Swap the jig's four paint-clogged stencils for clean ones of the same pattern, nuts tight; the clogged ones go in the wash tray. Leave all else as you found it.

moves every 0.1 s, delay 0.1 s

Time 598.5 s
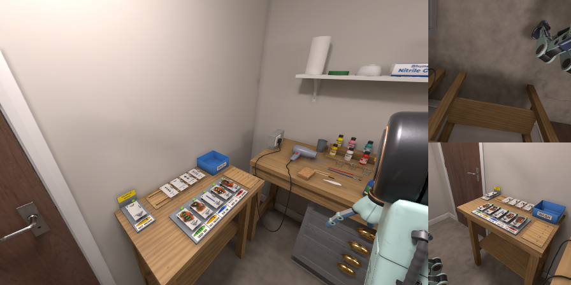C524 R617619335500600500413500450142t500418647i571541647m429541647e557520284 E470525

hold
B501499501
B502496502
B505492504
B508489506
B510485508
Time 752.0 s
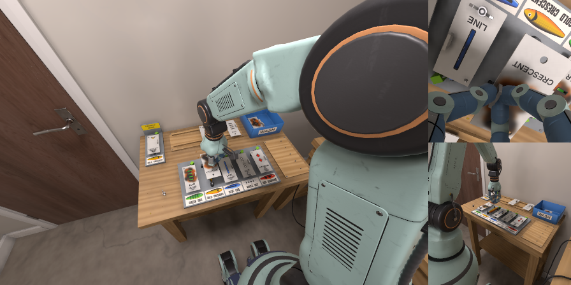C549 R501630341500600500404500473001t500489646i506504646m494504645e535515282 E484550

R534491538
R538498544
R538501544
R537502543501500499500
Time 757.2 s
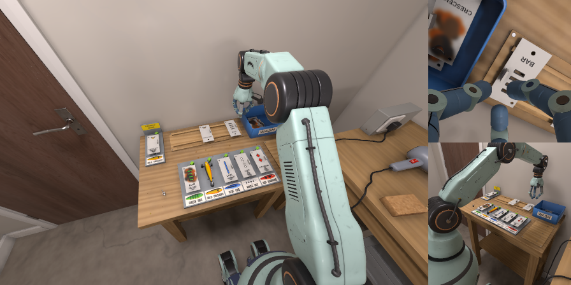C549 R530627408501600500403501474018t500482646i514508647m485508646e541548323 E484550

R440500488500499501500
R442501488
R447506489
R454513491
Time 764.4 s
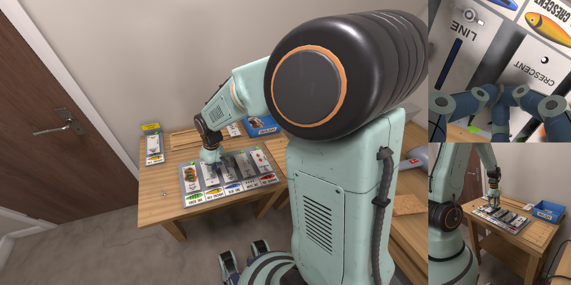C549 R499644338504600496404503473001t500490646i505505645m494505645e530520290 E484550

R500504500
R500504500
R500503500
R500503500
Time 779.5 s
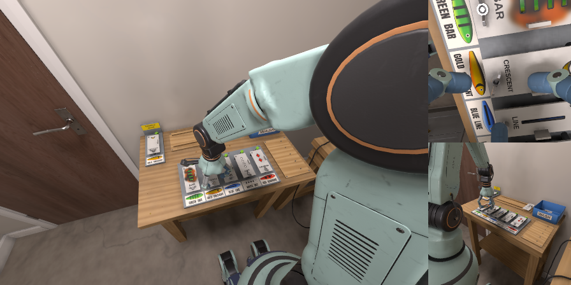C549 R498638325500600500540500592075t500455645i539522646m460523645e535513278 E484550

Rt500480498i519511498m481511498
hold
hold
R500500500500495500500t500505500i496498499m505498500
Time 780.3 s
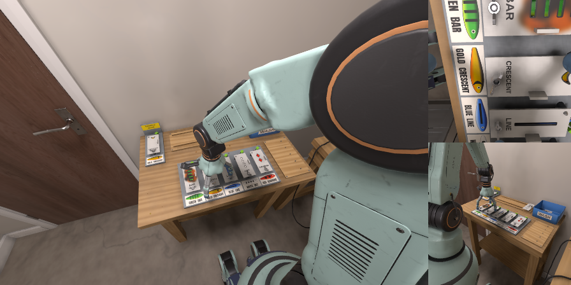C549 R498638325500600500521500598127t500429647i562536647m438535647e535513278 E484550

R500501498500455500500t500505500i491495500m510495500
R499501498500453500500t500505500i490494500m510494500
R499501499500451500500t500506500i489494500m511494500
R500501499500452500500t500508500i490494500m510494500
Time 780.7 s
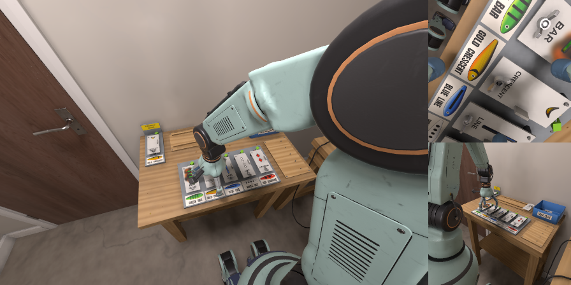C549 R498639325500600500457500590106t500436647i552530647m449530647e535513278 E484550

R500501498500453500500t500508500i490494500m510494500
R500501498500452500500t500509500i490494500m510494500
R499501498500452500500t500508500i490494500m510494500
R499501499500453500500t500509500i489494500m510494500
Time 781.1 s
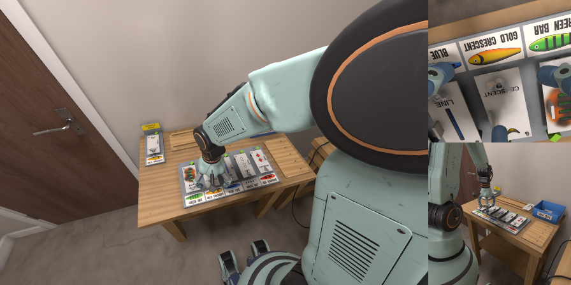C549 R498639324500600500408500539082t500445647i540523647m461523647e535513278 E484550

R500501499500453500500t500510500i489494500m510494500
R500501499500452500500t500512500i489494500m510494500
R500501499500452500500t500512500i489494500m511494500
R500501499500452500500t500512500i495497500m505498500
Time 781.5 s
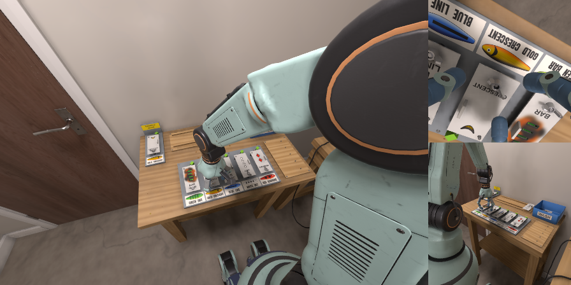C549 R498640323499600500405499469056t500457647i528516647m472516647e535513278 E484550

R500501499500453500500t500512500i495497500m505497500
R500501499501456500500t500512500i497498500
R500501499501462500500t500501500i495497499m504497499
R500500499500472500500t500503498i493496497m507496497
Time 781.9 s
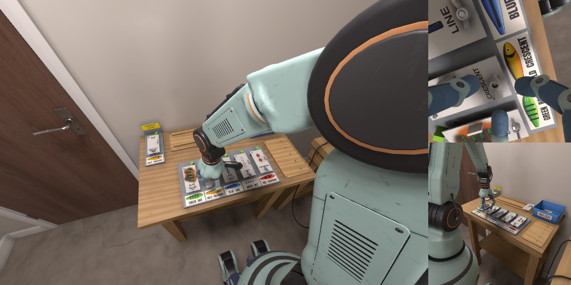C549 R498640323500600500448500415035t500472647i521512647m479512647e535513278 E484550

R500500499500482500500t500502499i498499499m502499499
R500500500500492500500t500507498i496498498m504498498
hold
R500500500
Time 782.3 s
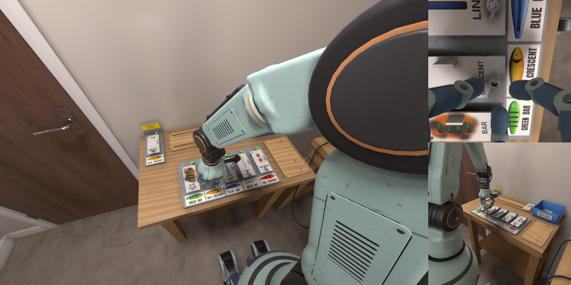C549 R498640323500600500475500403026t500476645i517510645m483510645e535513278 E484550

R500500500500500500500t500497501i502501501m498501501
Rt500500501i499499500m501499500
R500501500t500497502i503501502m498501502
R500506500t500502500i498499500m502499500
R500512500t500500501i504503502m496502502
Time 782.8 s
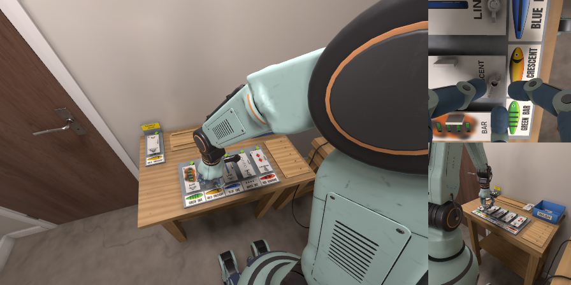C549 R498640323500600500475500403023t500477646i516509645m484509645e535513278 E484550

R500511500
R501507499
R505504496
R508501493i501500500m499501500
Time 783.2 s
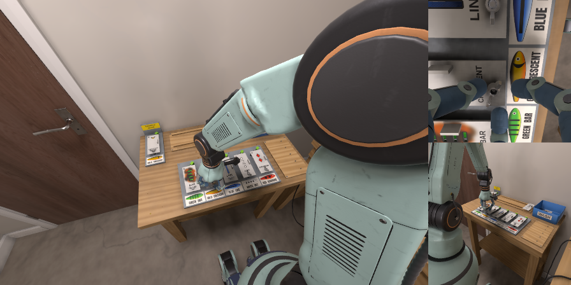C549 R498644323500600500475500403028t500477647i519511647m481511647e533514280 E484550

R507500490
R504500488
R498500487
R494500487t500503499
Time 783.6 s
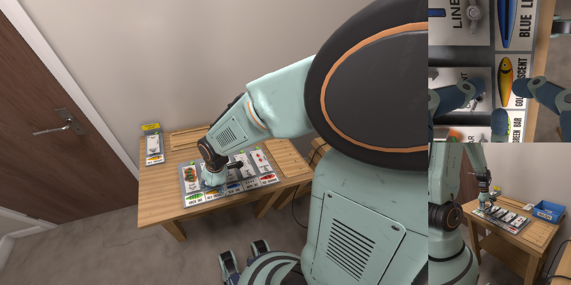C549 R501645319499600500475500403031t500475647i519511647m480511647e534513278 E484550

R490500491
R487500495t500505498
R485500501t500506498
R486500507
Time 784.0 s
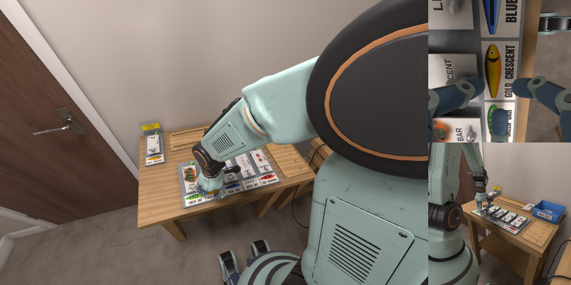C549 R497645315500600500475500403030t500475647i520511647m480511647e533513277 E484550

R490500512
R495500514
R501501514t500497501
R506501513t500495502
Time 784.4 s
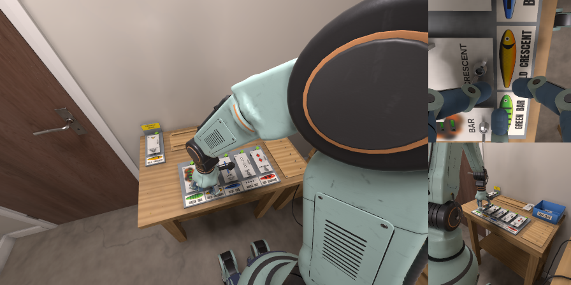C549 R493645319500600500475500403026t500483645i520511647m480511647e531515280 E484550

R511501509t500493503
R514500505t500492503
R514500499t500493502
R513500494t500494502
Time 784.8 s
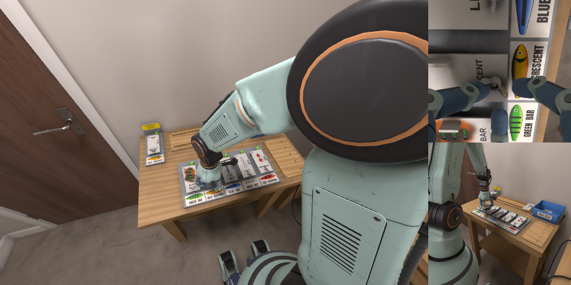C549 R497645323499600500475500403028t500479646i520511647m480511647e532515281 E484550

R510500489t500497501
R506500487
R499500486t500502499
R494501487t500504499
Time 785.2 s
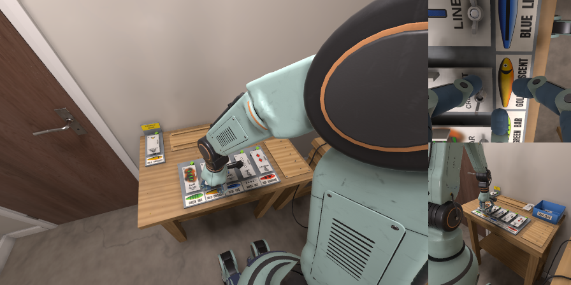C549 R501645319499600500475500403033t500472648i520511647m480511647e534513278 E484550

R490501491t500506498
R487500495t500507498
R485500501t500507498
R485500506t500506498
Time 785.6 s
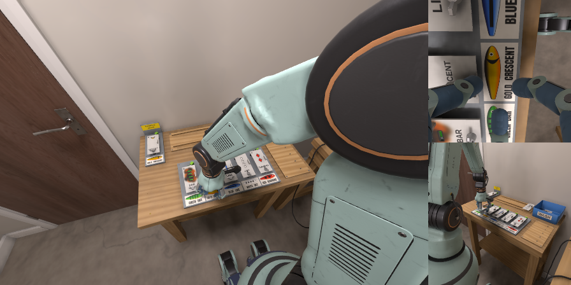C549 R497645315500600500475500403031t500474647i520511647m480511647e533513277 E484550

R489500511
R494501514
R500501515t500498501
R505501513t500495502
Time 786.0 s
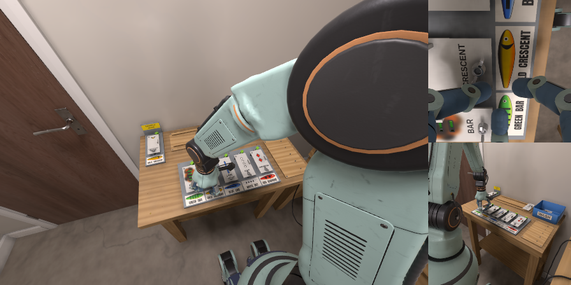C549 R493645319500600500475500403025t500483644i520511647m480511647e531515280 E484550

R510500510t500494503
R513500506t500492503
R514500500t500492503
R514501495t500493502
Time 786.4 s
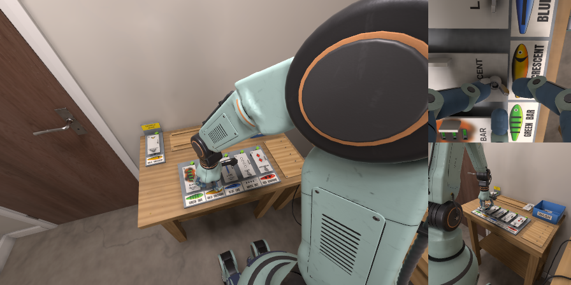C549 R497645323499600500475500403027t500480646i520511647m480511647e532515281 E484550

R511501490
R506500487t500499500
R500499487t500502499
R495500487t500504499
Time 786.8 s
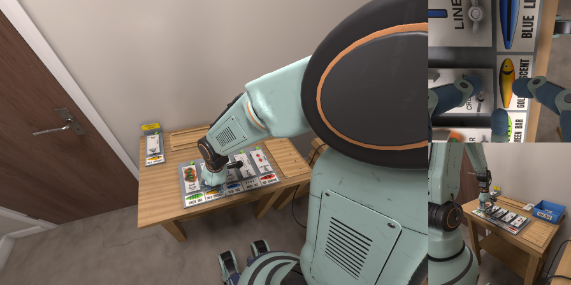C549 R501645319499600500475500403033t500472648i520511647m480511647e534514278 E484550

R491500490t500505498
R488500494t500507498
R486500499t500508498
R484501505t500507498
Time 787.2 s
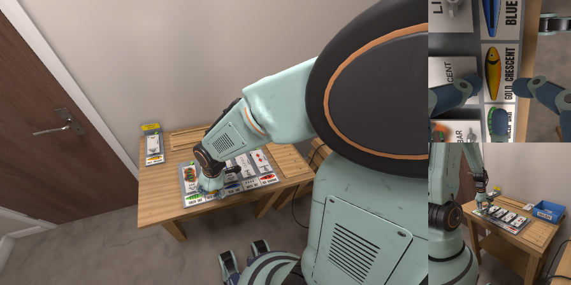C549 R498645315500600500475500403032t500473647i520511647m480511647e533513277 E484550

R487501510
R493500514
R499500515
R504500513t500496501
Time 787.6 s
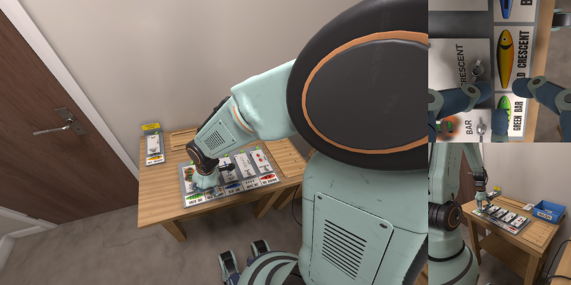C549 R493645318500600500475500403026t500483645i520511647m480511647e531515280 E484550

R509500510t500494502
R513501507t500493503
R514501502t500492503
R514501496t500492503
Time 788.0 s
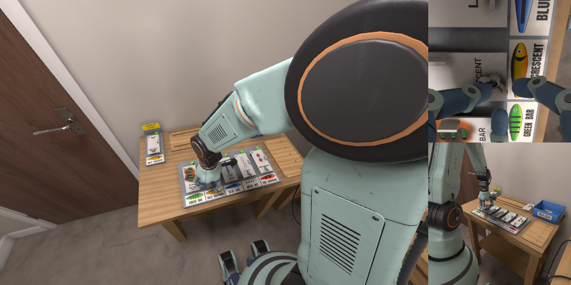C549 R496645323499600500475500403026t500482645i520511647m480511647e532515281 E484550

R511500491t500494502
R507500487
R502500486t500501500
R497500487
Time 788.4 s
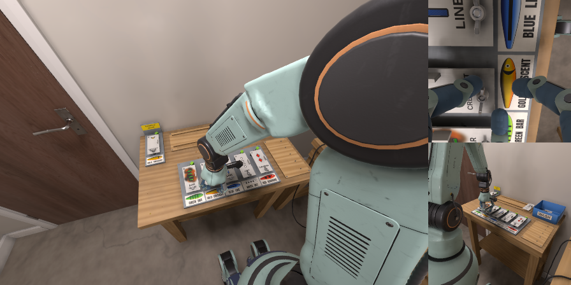C549 R501645319499600500475500403033t500472648i520511647m480511647e534514279 E484550

R491500490t500505499
R488500493t500506498
R486500498t500507498
R484500504t500507498
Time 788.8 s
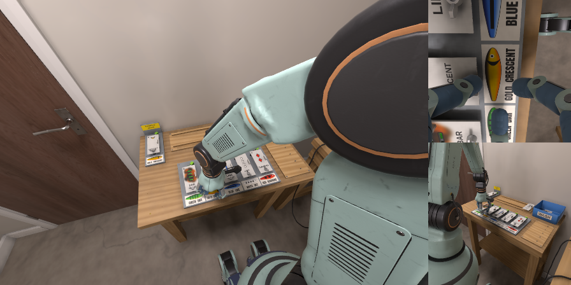C549 R498645315500600500475500403032t500473648i520511647m480511647e533513277 E484550

R487501509t500506498
R492501513
R498500515t500499500
R503500514t500496501
